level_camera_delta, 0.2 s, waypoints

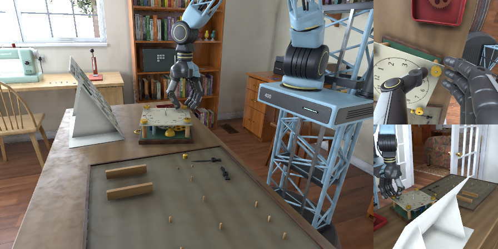R -5 295 957, 0 100 0, 93 0 38, 36, tips 0 -29 175, 30 25 177, 0 29 178, -30 26 178. Base. Camera 396, 1 38 93, 100 -2 0

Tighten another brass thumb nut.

R500500500500500500501t500499501i500502501m500499500r500502501 B500500500
